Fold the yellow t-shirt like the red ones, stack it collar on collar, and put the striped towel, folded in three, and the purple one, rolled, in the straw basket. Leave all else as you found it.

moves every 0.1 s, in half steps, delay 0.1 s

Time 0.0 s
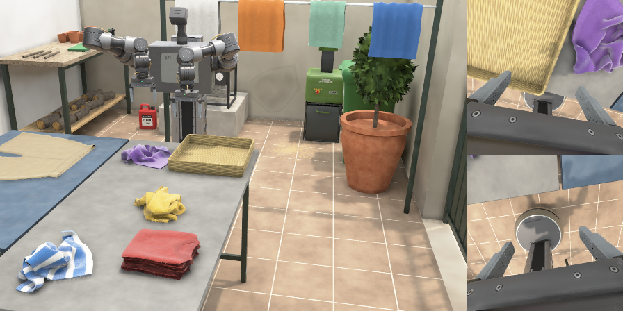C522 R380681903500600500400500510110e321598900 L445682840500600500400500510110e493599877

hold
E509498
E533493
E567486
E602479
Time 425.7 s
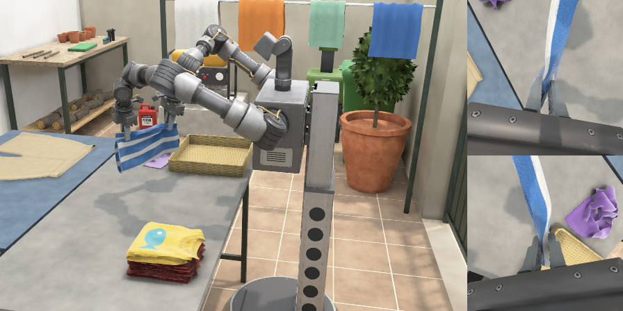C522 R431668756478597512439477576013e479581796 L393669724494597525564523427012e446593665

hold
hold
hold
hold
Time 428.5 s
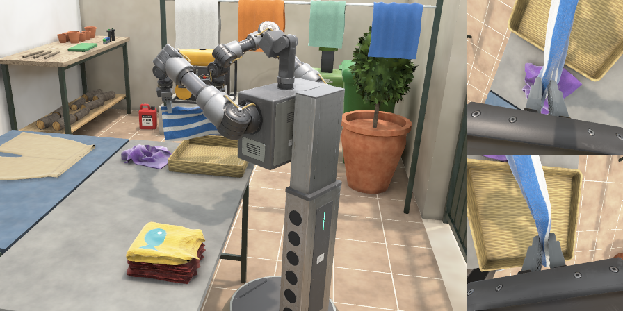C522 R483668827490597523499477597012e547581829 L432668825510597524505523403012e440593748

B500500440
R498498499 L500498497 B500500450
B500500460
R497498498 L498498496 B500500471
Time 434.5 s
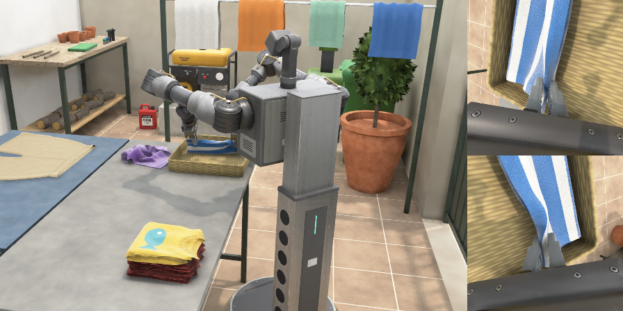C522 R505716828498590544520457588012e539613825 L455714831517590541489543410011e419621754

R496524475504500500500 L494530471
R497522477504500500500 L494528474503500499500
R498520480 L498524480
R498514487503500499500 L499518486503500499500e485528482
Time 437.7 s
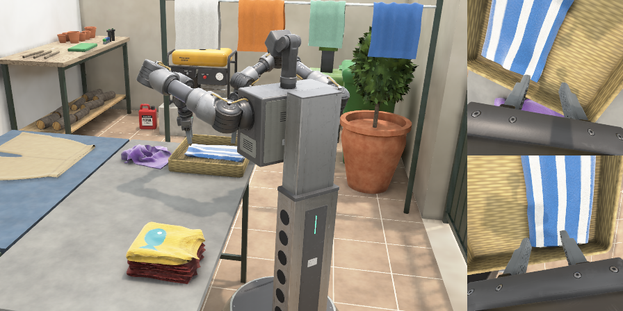C522 R501700817489598516500484599050e555601834 L450699812512598517504516401050e418607747

R485452538492482502500 L485452489491484499500
R486458540492484502500e532476509 L484458491492486498500
R489464540495486501500e527480506 L486464492494488499500
R492474530497490501500 L491474495496490500500
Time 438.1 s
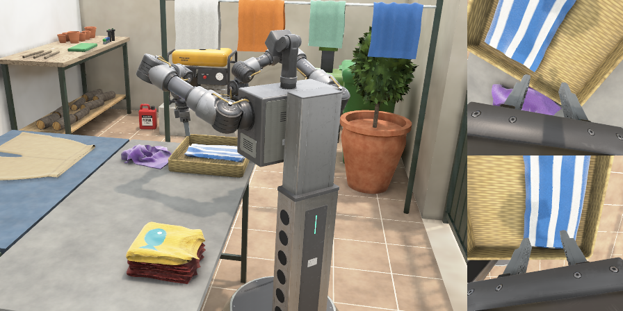C522 R498690824486599508488490599050e562596836 L447690810512598513515511402050e419602745

R496484519497494501500 L495484497496494500500
R498492511 L497492501
hold
hold
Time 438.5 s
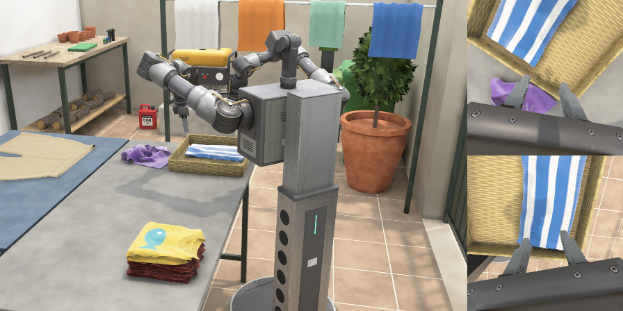C522 R497687828485599506484492598050e564595837 L446687809512599511519509402050e420600745

hold
hold
B501500507
B502500519
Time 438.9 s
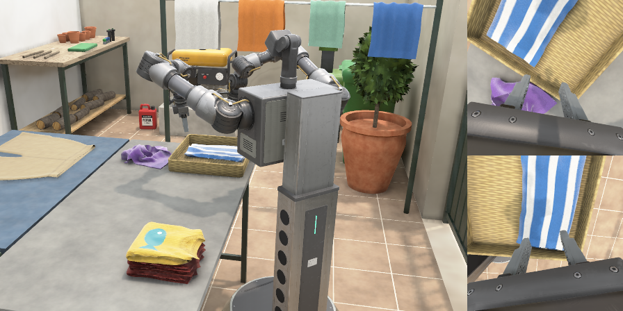C522 R497687828485599506484492598050e563595837 L446687809512599511519509402050e420601744

R498500499 L498500499 B504500534
L496500495 B506500546
R495500497 L496500495 B508500557
R497500498500498500500 B508500566
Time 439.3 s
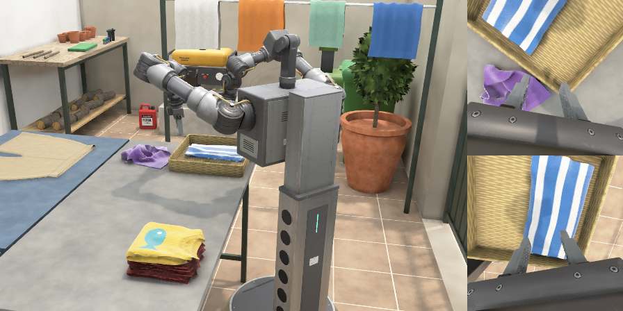C522 R484687823484599504474492596050e547595838 L435687798510599512529508405050e416600728

L498500499 B509501572
B510501577
L500500497 B510501578
R499500499 B509501578
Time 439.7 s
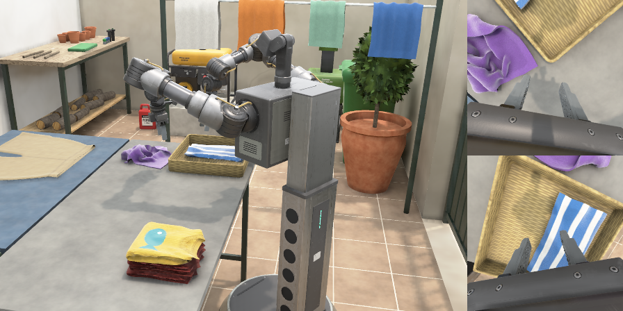C522 R461687807484599501454492588050e518595836 L418687773508599514548509413050e414601700

B509501576
B509501569
B508501560
B506500548
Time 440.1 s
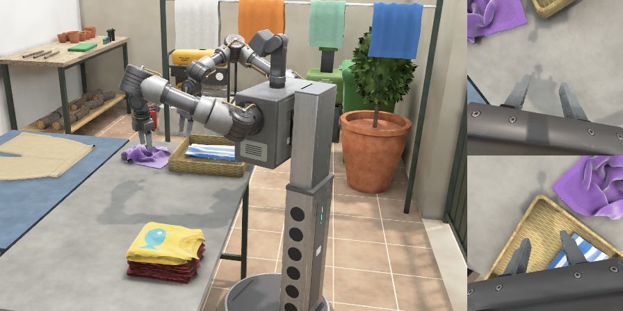C522 R441687787484599497436492576050e492596828 L407687745505599515566509425050e418601674

L502498504 B504500536
R504498504 B503500523
L502498504 B502500511
R502500504 L502500504
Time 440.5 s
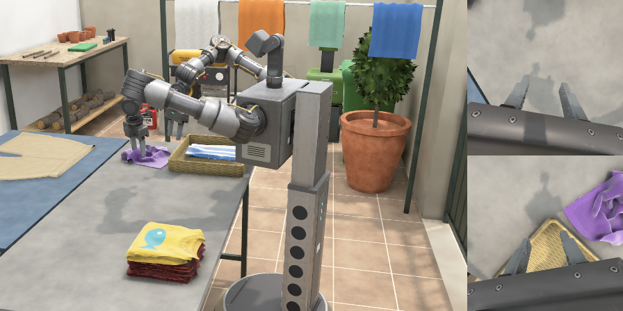C522 R434687777484599496429492570050e483595824 L404687732503599516572509431050e421601664

hold
L501500502
hold
hold
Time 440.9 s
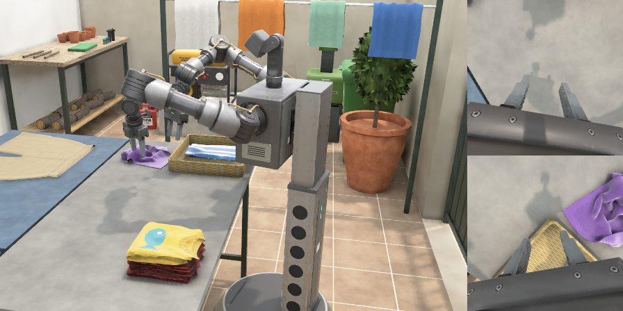C522 R434687778484599496429492570050e483596824 L404687732503599516572509431050e421601665

hold
hold
R498500510500498500500 L501500508500498500500
R496502521500494500500 L505502520500496500500
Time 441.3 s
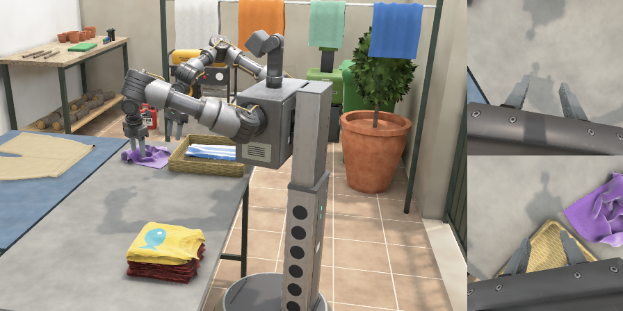C522 R434687778484599496429492570050e483596824 L404687733503599516573509432050e420601665

R493502543502488499500 L508506538500492500500
R488504562502482499500 L511510554499488498500
R484506577502478499500 L513512569499482498500
R483508589502474499500 L516512579499480498500
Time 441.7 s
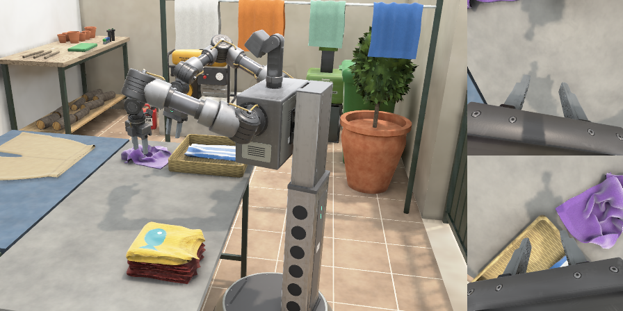C522 R432688790485599495421491561050e486597831 L406689743503599515578507438050e420603675

R482506591504474498500 L516512580500480500500
R482504591504474498497e517500528 L518514580500480500497
R481504590504472498500e514500522 L518512580500480500500
R482506591504472498500e513502520 L516512579499480498500
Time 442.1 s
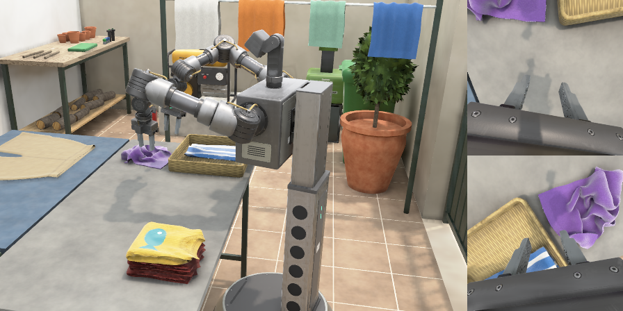C522 R428689809488599494411492544047e490597838 L409692760501599515587507450047e421606691

R482508591504472498500e508516523 L516514580499480498500
R483506593504474498500e504524524 L516514580499482498500
R483506593504474498500e502532523 L516514580500482500500
R481506590504474498500e496534515 L515512579500480500500
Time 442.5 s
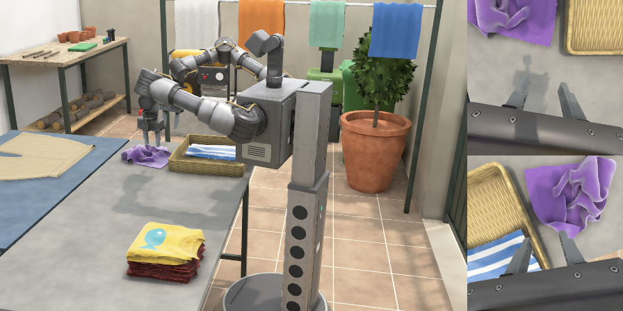C522 R424691828490599494404492526047e491602842 L412694776500599514593505463047e425609708

R483506580502476499500e493530508 L514512570500482500500
R486504567503478501500e491526504 L512508560500484500500
R491502548503484501500e491520500 L510508542502490499500
R495502528502492499500e492514497 L507504525502494499500
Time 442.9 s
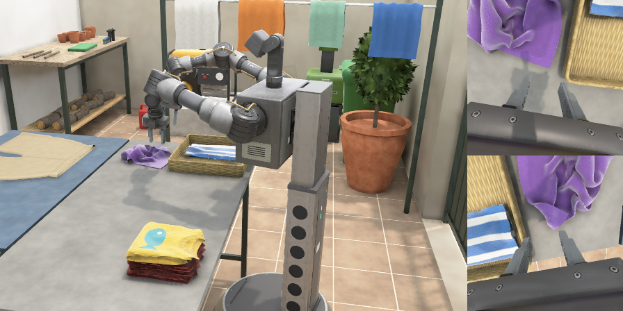C522 R422692843492599493401492511047e489608843 L415697789499599514596504473047e431613721

R497500512502496499500e494506496 L502500510
hold
hold
L500500500
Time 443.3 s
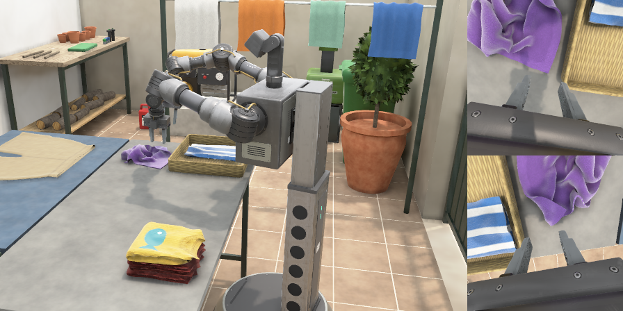C522 R421692844492600494401493509047e488608843 L416697791499599514597504474047e432614722

R500500500
R497504499500498500500 L498504501
R495510498502496499500 L499508503498500501500
R488520499502490499500 L500514504496502500500
R484528498503486497500 L499522507496504500500
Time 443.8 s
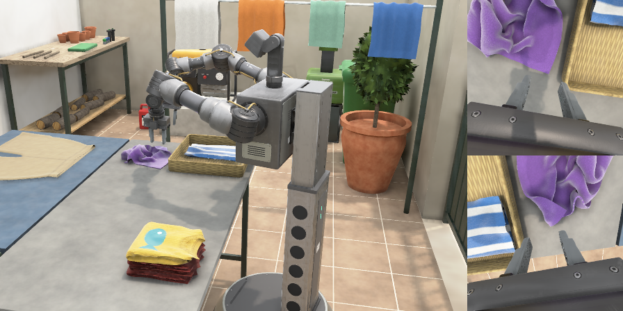C522 R420694844493600494400493505047e487610841 L415698791499599513596504474047e433615724

R481536497503482497500e468538468 L498530510496506500500
R480540496503480497500e467544466 L498536510496506500500
R483542497503480497500e469546466 L497536508496506500500
R485542500503480497500e469548461 L499536507496506500500
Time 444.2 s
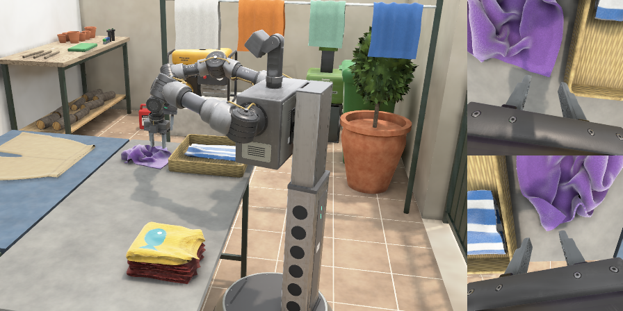C522 R416702844496600495400496492047e480618834 L415705793500600510595503470047e436620729

R488544499503480497500 L500540504496506500500
R491544500503482497500 L499540503496506500500
R494544501 L500542500
R496544502502496499500 L500544500
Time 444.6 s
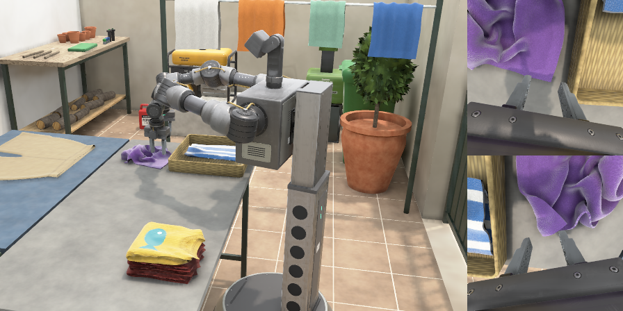C522 R414711844499600496402499480047e475627828 L415714794501600507594502466047e438626734

R498544501 L500546500
R498542501 L500544500
R498540501 L502542499
R498534501 L502536499
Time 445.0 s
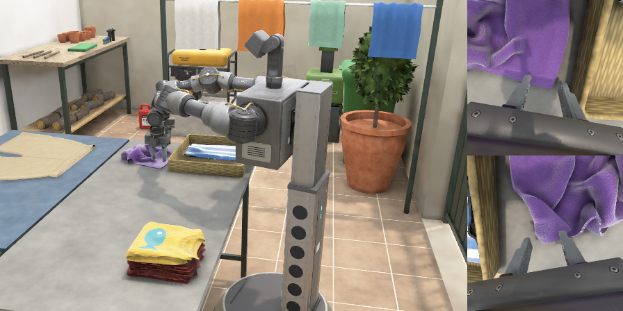C522 R414720844499600497402499479047e474634826 L415723794501600507594502466047e438633735

R499524498 L502526499
R499514498 L500516500
hold
hold
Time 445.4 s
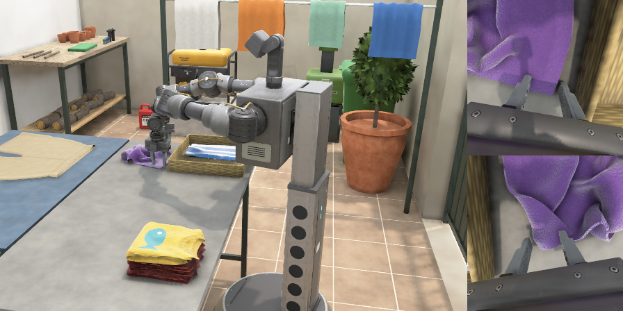C522 R414724844499600497402499479047e474637825 L415727794501600507594502466047e439636735

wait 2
R501502502
R503506501500500500505
R505510502
R505514502500500500506
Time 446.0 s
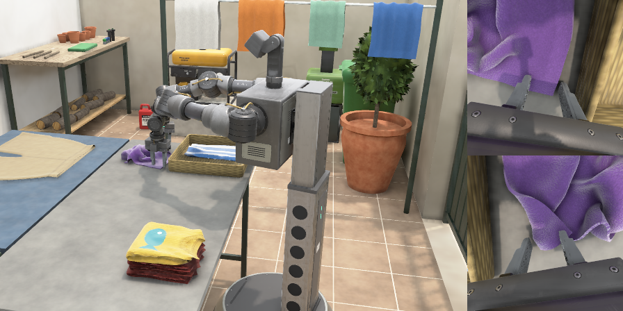C522 R414725844499600497402499479047e474638826 L415727794501600507594502466047e439636735

R504512500
R504508498
R502504499
L502500499
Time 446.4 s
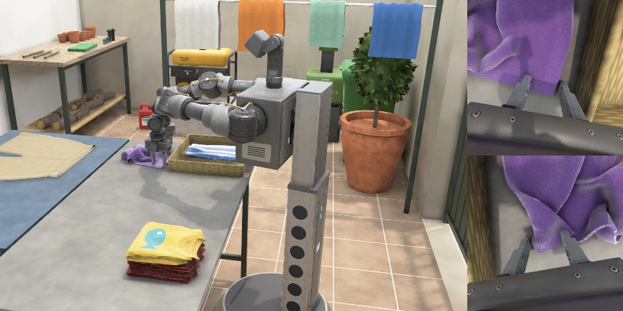C522 R415727844499600497402499479053e475639827 L415727794501600507594502466047e439636735

hold
hold
hold
R500502500 L500502500
R500504500 L500504500
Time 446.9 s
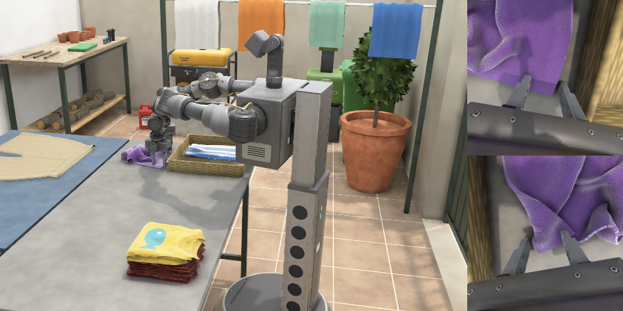C522 R415727844499600497402499480053e475639827 L415727794501600507594502466047e439636735

R500506500 L500506500
R500506500 L500506500
R502506499 L500506500
L500506500500500500497
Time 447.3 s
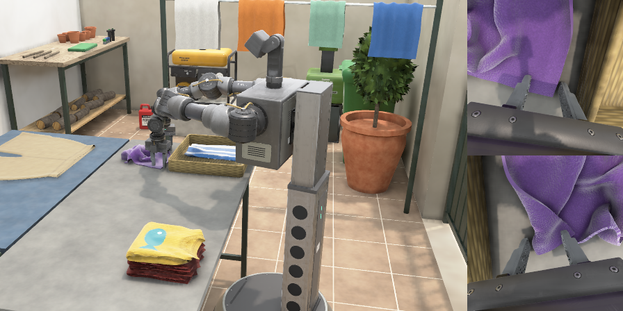C522 R415728844499600497402498479053e475640827 L415728794501600507594502466047e439637735

R500504500 L500506500
R500504500499500498487 L500506500499500498490
L500506500499500498490
L502506499
